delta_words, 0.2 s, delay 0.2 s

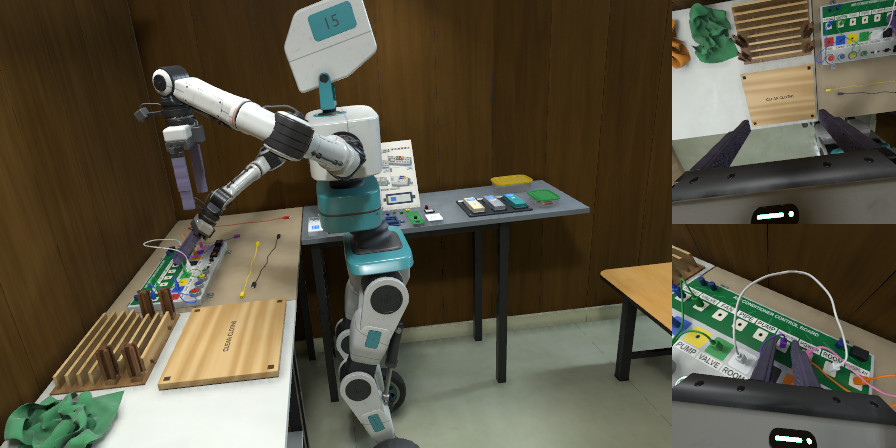R -621 638 1561, -66 70 -27, -38 0 93, 27. L -361 292 1098, 0 100 0, -5 0 100, 128. Base. Camera 1481, -4 34 94, 99 10 0

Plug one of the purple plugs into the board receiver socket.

R right 6 up 9 away 1 tipaway 0 L right 0 B500500500
